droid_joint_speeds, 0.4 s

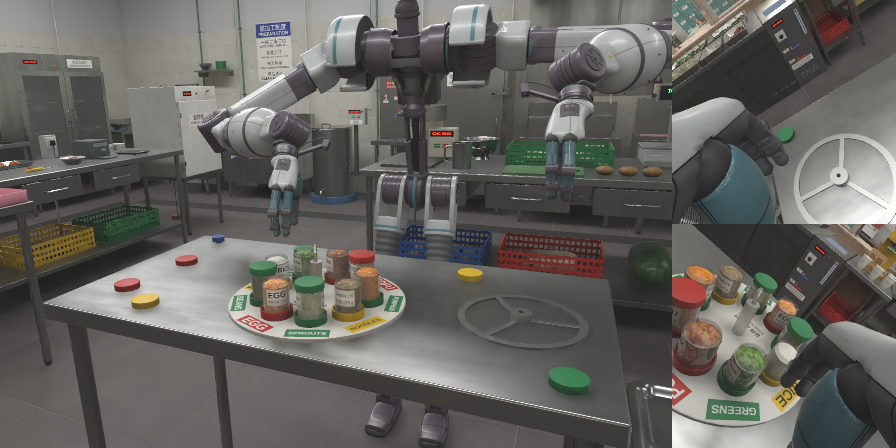R joints 50 55 -57 127 29 -72 54, 566 -167 124, 1 -1 -100, 98 20 1, 82, tips 21 7 153, 30 109 155, 6 110 155. L joints 72 87 -69 123 57 -53 47, 578 440 247, 1 0 -100, -100 -1 -1, 75, tips 21 -10 153, 30 -106 155, 6 -106 155. Torso joints 539. Base. Camera 1666 423 445, -89 -37 -25, -38 92 -3

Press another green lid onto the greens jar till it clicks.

[-0.19, 0.38, -0.10, 0.20, 0.16, 0.59, -0.52, 0.31, 0.000, 0.000, 0.000, 0.000, 0.000, 0.000, 0.000, 0.000, 0.000, 0.00, 0.00, 0.00, 0.00, 0.00, 0.00, 0.00, 0.36, 0.000, 0.000, 0.000, 0.000, 0.000, 0.000, 0.000, 0.000, 0.000, 0.000, 0.000, 0.000, 0.000]
